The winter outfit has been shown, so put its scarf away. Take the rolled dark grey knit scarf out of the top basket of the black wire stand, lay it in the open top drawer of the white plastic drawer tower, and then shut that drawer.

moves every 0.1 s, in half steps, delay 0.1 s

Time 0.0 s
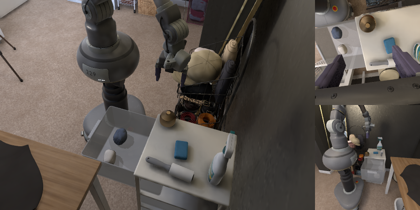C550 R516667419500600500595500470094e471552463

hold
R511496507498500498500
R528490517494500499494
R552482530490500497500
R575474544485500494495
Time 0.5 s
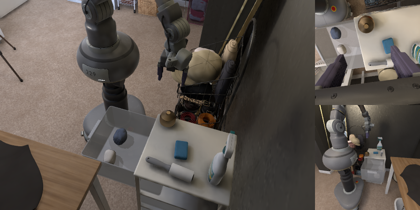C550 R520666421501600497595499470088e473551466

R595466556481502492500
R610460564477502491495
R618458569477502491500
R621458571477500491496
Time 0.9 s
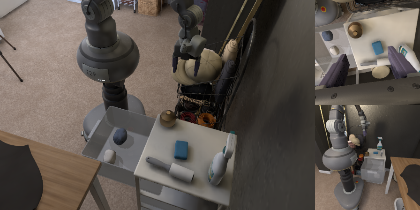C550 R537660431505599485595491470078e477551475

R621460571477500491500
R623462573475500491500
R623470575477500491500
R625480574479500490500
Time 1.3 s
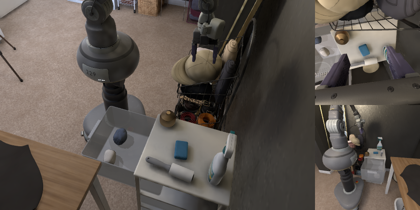C550 R557654442509596472594483471074e485553485

R619492571481500490500
R610504566483500492497
R591510556487500493500
R571512544491500495497
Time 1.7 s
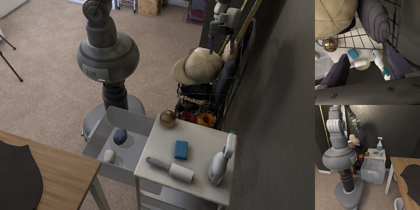C550 R576654453513592463593476473074e496560493

R547508527494500497497
hold
R511500507
R502500502
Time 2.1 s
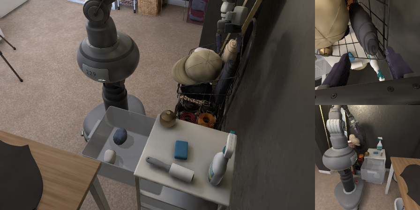C550 R582655456513591460593475473071e500564496

hold
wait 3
R501518492
R502538482500502500500
R503556473500504500500
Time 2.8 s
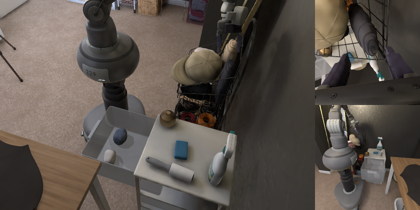C550 R582656456514591460593474474071e501565495

R503560472
R503560475
R502558480500502500500
R500556484
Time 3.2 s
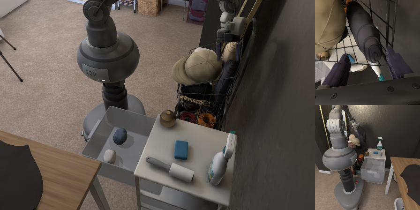C550 R583666451513591460592474472071e505570494

R498554486
R497552488
R497552488
R495550492
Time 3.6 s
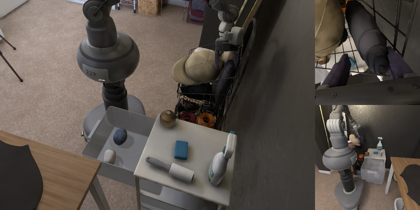C550 R583675449513591460592474471071e508574493

R497544492
R497526494
hold
hold
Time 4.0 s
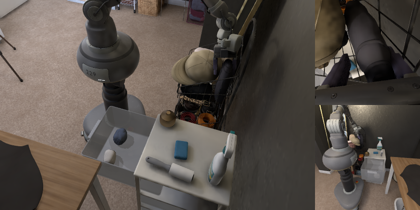C550 R582681448513591460592474471071e510577492

hold
R500500502500500498460
hold
hold
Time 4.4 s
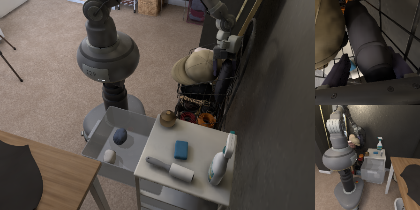C550 R582682448513591460592474471071e510577493

hold
hold
hold
hold
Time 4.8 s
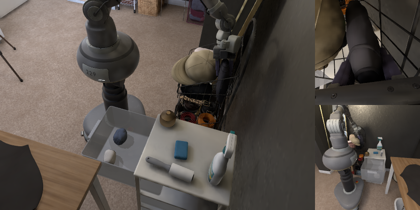C550 R582682448513591460592474471043e510577493

hold
hold
R500498500500500500500
hold
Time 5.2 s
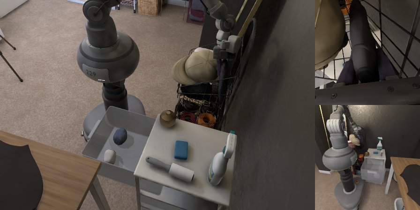C550 R582682448513591460592474471035e510577493

R500498500500500500494
hold
hold
hold
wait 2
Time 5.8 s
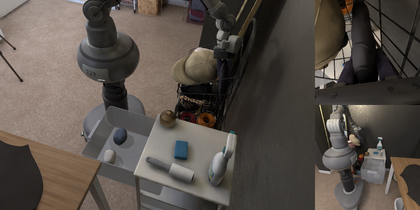C550 R582682448513591460592474471033e510577492

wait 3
R498498500
hold
hold
R500496500
hold
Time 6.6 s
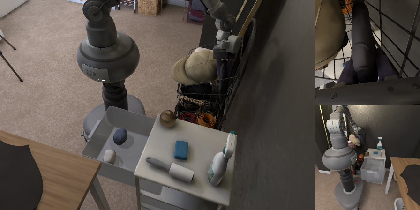C550 R582682448513591460592474471033e510577492

hold
hold
R496482500
R492462503
R486436504
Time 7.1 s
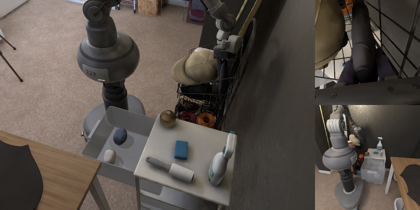C550 R582681448513591460592474471033e509576492

R481416506
R477402507
R473394509
R469384510
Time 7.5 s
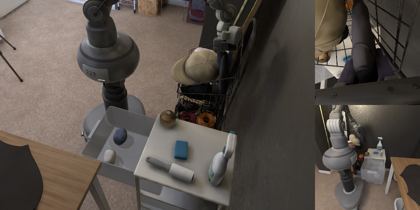C550 R579667449514591460592474471033e502567493

R463378510
R457370511
R451368508
R435378493500504500500
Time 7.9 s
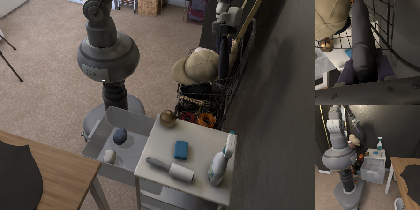C550 R573647451514591460592474471033e490556494

R420392473500508500500
R403426446500512498500
R395456425500516498500
R391484412500518496500
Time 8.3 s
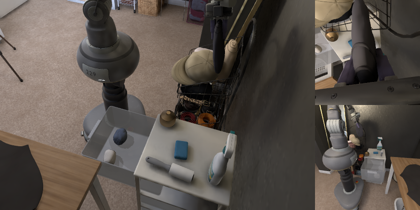C550 R560631446513591460591473468033e475547493

R389498406500520496500
R387510410500520496500
R384520414500520496500
R381532425500520496500
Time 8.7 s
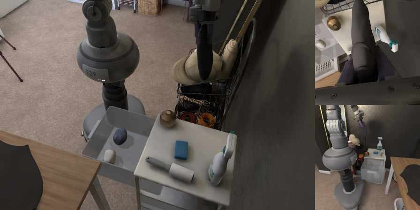C550 R542631431511590458586470458033e465543490

R380542431500520496500
R379552441500520496500
R380560451502520496500
R381568461502520496500
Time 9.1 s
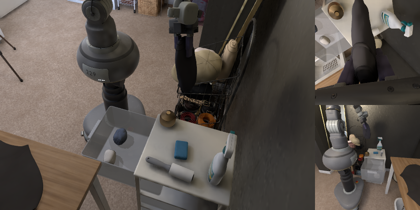C550 R522639420509590457580468449034e458541488

R382576469502520496500
R384580473500520498500
R385582477500518498500
R385584479500518498500
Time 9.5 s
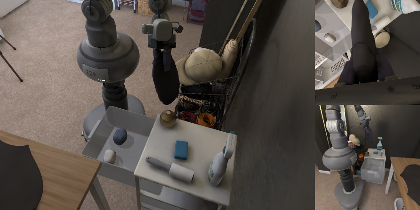C550 R502652415506590456573466440034e458541485

R385586481502518496500
R387588483502518496500
R391590482500518496500
R396594484500518498500
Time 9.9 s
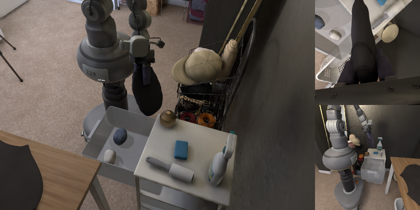C550 R484667411504590456565464433034e467545481

R401598483500516498500
R407606482500516498500
R414612484500516498500
R424614486500514500500
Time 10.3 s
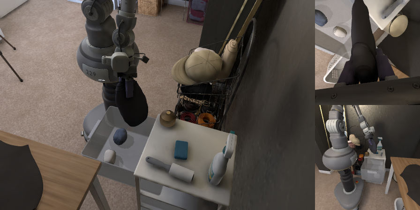C550 R468684409503590456558463427034e487559468

R432612490500512500500
R445600492500510500500
R457582495500508500500e540606427
R473552497e523568457
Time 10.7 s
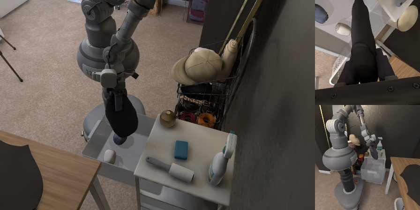C550 R457702407500590456552462424034e498580452

Re512536481
hold
hold
hold
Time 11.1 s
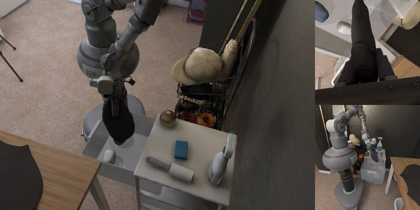C550 R455707407499590456551463423033e500584450

R504522498497500494500
R509548495493500491500
R515582488490500487500e536614464
R519604486486500485500e538644462
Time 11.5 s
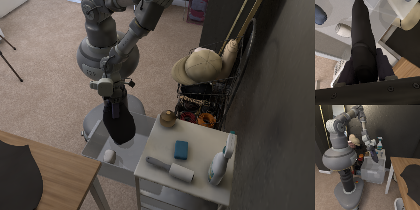C550 R456713406503588453550458424034e502593446

R522620483486500481500e530662460
R524630481484500480500e518668464
R530634479481500478500e505668469
R535634474479500474500
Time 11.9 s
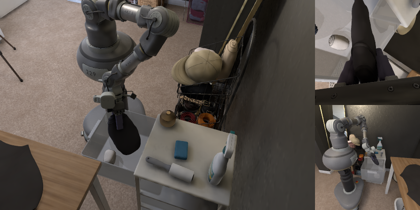C550 R460734402512583445544446428034e506620440

R545630467479500472500e484656484
R552626462477500470500e477648491
R558618457476500468500e472640497
R560610457474500469500e464628498
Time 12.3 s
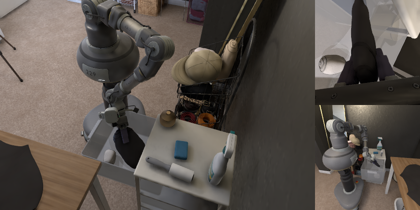C550 R468756395524572435535431437034e503645437

R552596460479500472500e462610500
R543582469484500480500e466590504
R530562479490500487500
R523548485495500492540
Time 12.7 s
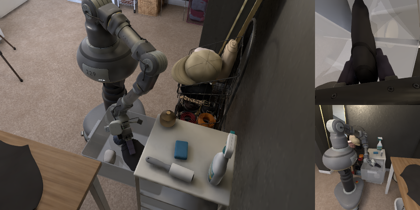C550 R475771389532561428525421444034e497661438

R513530490498498496540
R508518495498498498540
R502508500500500498540
R500504500500500500540
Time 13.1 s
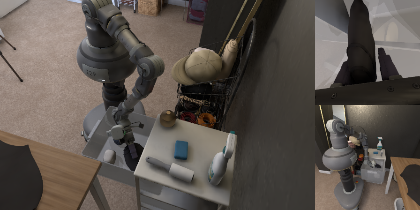C550 R477775388534560427524420446064e496665438

R500500500500500500530
hold
hold
hold
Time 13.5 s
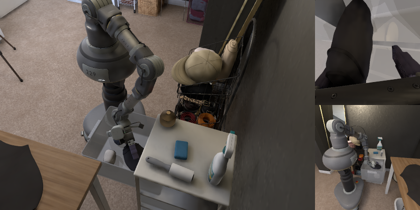C550 R477775388534560427524420446094e495665438

hold
hold
R494504505504500504500
R487512510507500509500
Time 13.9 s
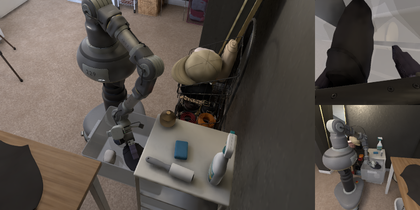C550 R476775388533560427525420445094e495665438

R478522517512500515500
R472532523516500520500e507500507
R467538528521500524500e507500507
R463540530523500526500e507500507
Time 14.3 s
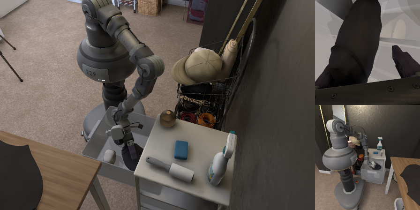C550 R472780392527569433532428439094e496665439

R460538535523500528500
R458532537523500528500
R462502540519502524500
R468468540514500517500e522460502
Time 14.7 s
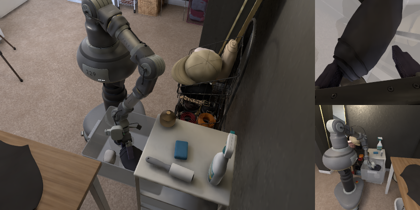C550 R466785398516580442542441431094e497664439

R474430537509498511500e528438499
R478406533507492505489e527424493
R473386527508484501500e516414480
R468376522512474499478e505412471
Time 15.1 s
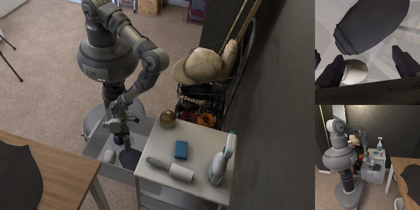C550 R462772403514583447547447430094e501653438

R460368519514468498500e492412465
R454368519516464498464e484414462
R440374523516462496500e471428455
R423386529516464496482e458450450
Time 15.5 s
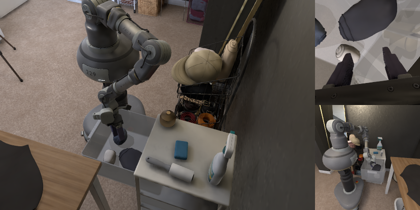C550 R454750407524587457560452436058e500639433

R403410535516466496500e441486444
R386436543514472496483e427522440
R372464547510476497500e408550434
R365484551508482497485e394570435
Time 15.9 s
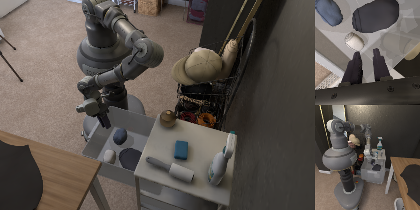C550 R437738413531590469570456444024e489639423

R365498551506484497500
R369510551506486497491e364558439
R392534542506488499500e374552454
R419560533506490499500e390542466
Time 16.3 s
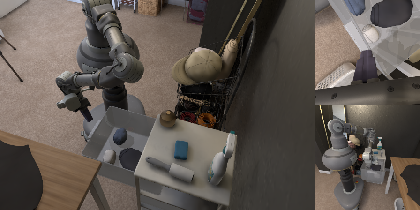C550 R416739421535590474574457448000e468650414

R458578519e421532481
R489584505
R508582499
R516574496
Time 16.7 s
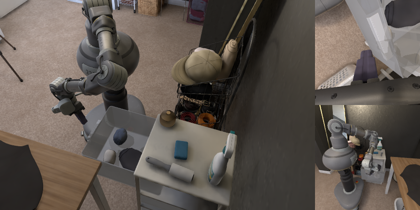C550 R412753424536590477575457450000e458655412

R512550497
hold
hold
hold
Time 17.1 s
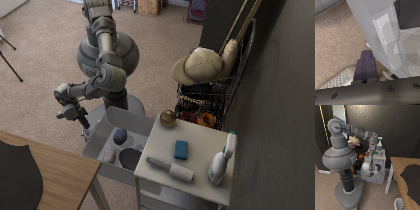C550 R413759423536591477575457450000e457658413

hold
R517498494e521498506
R537498488498498500500e537490508
R557498484e551482510
R570498478498498502500e562472513
